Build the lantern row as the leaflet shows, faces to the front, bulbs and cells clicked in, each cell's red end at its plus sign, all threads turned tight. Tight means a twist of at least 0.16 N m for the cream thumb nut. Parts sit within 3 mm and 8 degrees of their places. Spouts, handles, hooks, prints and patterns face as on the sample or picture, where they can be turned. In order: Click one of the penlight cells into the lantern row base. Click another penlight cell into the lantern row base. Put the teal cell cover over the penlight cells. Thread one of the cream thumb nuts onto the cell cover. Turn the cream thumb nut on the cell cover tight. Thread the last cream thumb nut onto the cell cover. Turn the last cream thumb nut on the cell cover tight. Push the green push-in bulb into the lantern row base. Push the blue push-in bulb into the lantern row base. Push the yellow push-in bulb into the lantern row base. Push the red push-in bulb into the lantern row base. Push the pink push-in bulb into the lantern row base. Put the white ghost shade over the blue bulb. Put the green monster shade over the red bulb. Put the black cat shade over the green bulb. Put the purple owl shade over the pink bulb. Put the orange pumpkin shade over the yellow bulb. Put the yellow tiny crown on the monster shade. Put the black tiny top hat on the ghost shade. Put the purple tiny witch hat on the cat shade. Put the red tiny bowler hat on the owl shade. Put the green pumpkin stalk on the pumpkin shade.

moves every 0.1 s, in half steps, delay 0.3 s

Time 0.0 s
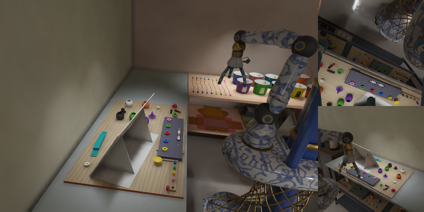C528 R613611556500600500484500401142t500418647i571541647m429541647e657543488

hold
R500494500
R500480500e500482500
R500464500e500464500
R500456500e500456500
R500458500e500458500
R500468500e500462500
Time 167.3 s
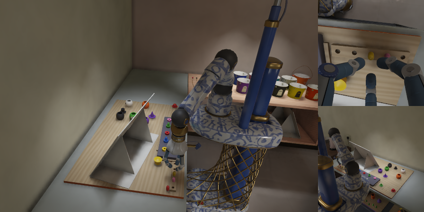C528 R526672441500600500449499414023t500480647i517510647m483510647e575561484

R500540500
R501540502
R501530502
R499520502e501512490
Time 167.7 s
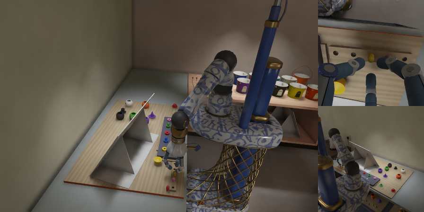C528 R525677441499600499449499414023t500480647i517510647m483510647e574564483

R500508500
hold
hold
Rt500506500i495497500m505497500
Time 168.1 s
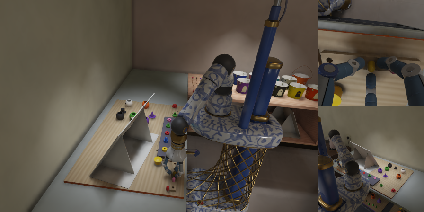C528 R525683441499600499449499414023t500480647i517510647m483510647e573566481

hold
Rt500506500i495497500m505497500
Rt500506500i495497500m505497500
Rt500506500i495497500m505497500
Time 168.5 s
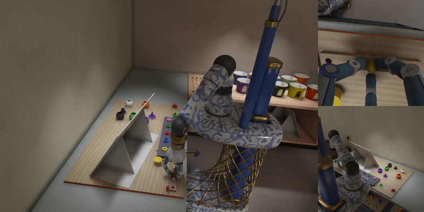C528 R526683441499600499449499414018t500483647i515508647m485509647e573566481

Rt500503498i495497497m505497497
Rt500507495i489494493m511494493
Rt500512493i483490489m516491489
Rt500513493i483490489m517491489
Ri483491489m516491490
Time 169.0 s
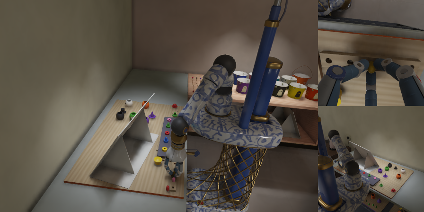C528 R526683441499600499449499414010t500488648i512507648m488507648e573566481

hold
hold
R500484500
R499464502
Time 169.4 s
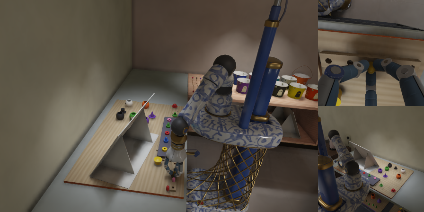C528 R526683441499600499449499414008t500488646i511506647m489506646e573566481

R497446510
R495436524
R488446551
R480464578
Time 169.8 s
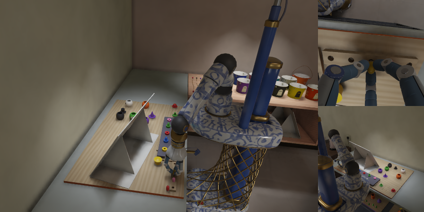C528 R525678441499600499449498414008t500488646i511506647m489506646e575562483

R477482589
R478494594
R477500595e488476536
R478500594
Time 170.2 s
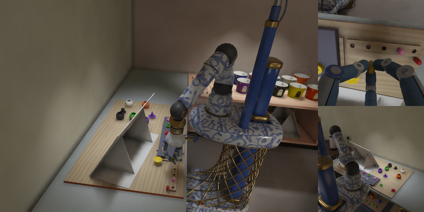C528 R522668454499600499448498414008t500488646i511506647m489506646e574553493

R481502584
R482508570
R488516542
R496522515
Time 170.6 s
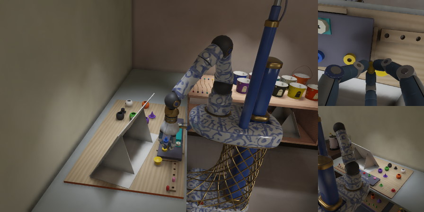C528 R517668474499600499448498414008t500488646i511506647m489506646e570548501

R501516504
hold
hold
hold
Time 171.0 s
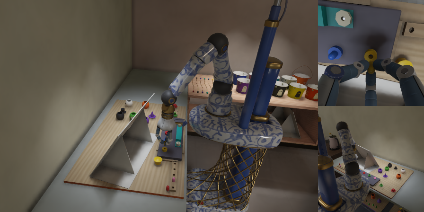C528 R515671482499600499448498414008t500488646i511506647m489506646e567548503

hold
R500500500
hold
R501502498
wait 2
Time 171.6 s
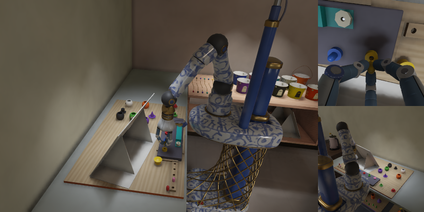C528 R515672482499600499448499414008t500488646i511506647m489506646e567549502

hold
R500508500
R500516500
R500518500
R499516502
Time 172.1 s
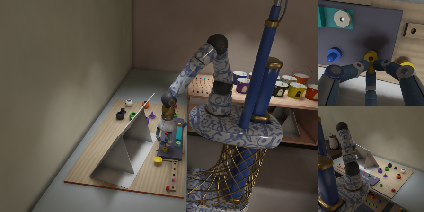C528 R515672482499600499448499414008t500488646i511506647m489506646e567549502

R499514502
R500512500
hold
R500502500
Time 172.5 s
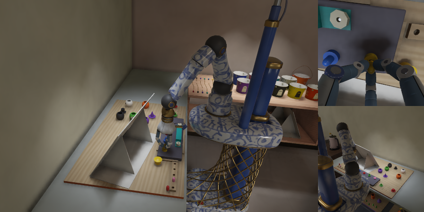C528 R515676482499600499448499414008t500488646i511506647m489506646e565551501

hold
hold
Rt500510495i488493493m512494493
Rt500503499i496497498m504498498
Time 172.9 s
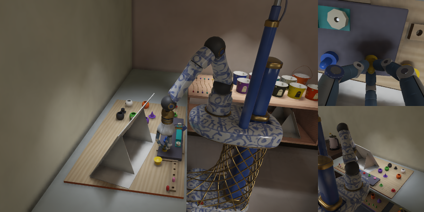C528 R515678482499600499448499414008t500488646i511506647m489506646e564551500

Rt500499500i501500500m499500500
Rt500499500i501501500m499500500
Rt500498500i501501500m499501500
Rt500498500i502501500m498501500
Rt500497499i503502499m497502499
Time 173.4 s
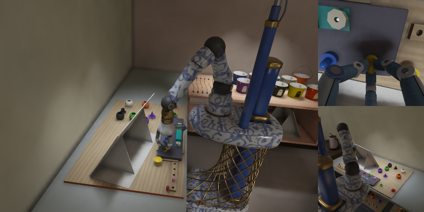C528 R515677482499600499448499414011t500487647i512507647m488507647e564551500

hold
Rt500498500
hold
R502498501m500500501
R502492501
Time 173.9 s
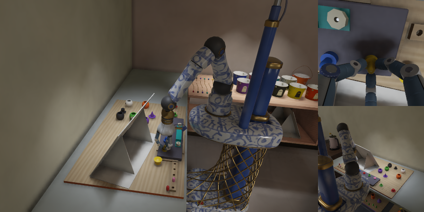C528 R515678482499600499448499414019t500483646i515509646m485509646e564551500

R500484500t500503500i498499500m501499500
R500480500t500505500i497498501m505497500
R500482500t500505500i497498501
R500488500t500505500i496498500m505498500
R500496500t500505500i495497500m505497500
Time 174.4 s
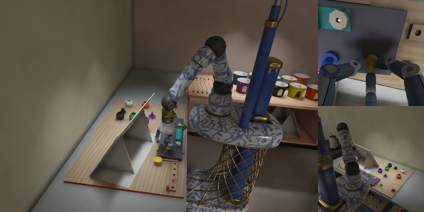C528 R516676482499600499448499414019t500483647i515509646m485508647e565550501

R500506500t500505500i495497500m505497500
R500514500t500505500i495497500m505497500
R500516500t500505500i494497500m501500500
R500522500t500504498i494497497m506497497
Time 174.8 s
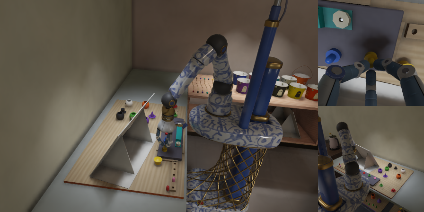C528 R516673482499600499448499414007t500490647i511506647m490506647e566549502

R500528500t500505496i492495494m508495495
R500530500
R502530501i492496495
R502530501t500504499i494497497m506497498
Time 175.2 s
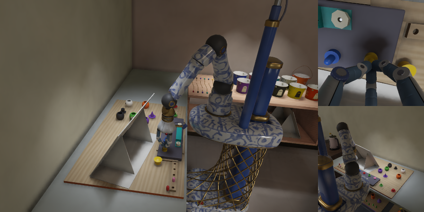C528 R515675482498600499448498414000t500493647i508505648m493505647e565550501

R502520501t500501500i498499500m502499500
R501510498t500499500i500500501m500500501e501506490
R501498498t500498500i501500500m499500500e506502493
R500490500t500498500i502501500m498501500
